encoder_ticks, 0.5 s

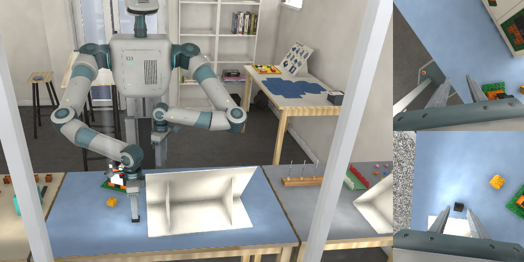R joints 67 14 -83 70 -112 84 -33, 673 -46 49, 0 0 -100, -100 1 0, 52. L joints 58 28 -90 133 59 -98 166, 364 76 86, 0 -1 -100, 90 -44 0, 49. Torso joints 809. Base. Camera 1714 17 934, -88 15 -45, 15 99 3
2808,2202,1101,2849,779,2998,1675,52,2712,2365,1025,3559,2719,938,3940,49,809,0,0,2048

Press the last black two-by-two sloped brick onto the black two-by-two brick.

2785,2194,1089,2818,762,2962,1649,52,2712,2365,1025,3559,2719,938,3940,49,809,0,0,2048
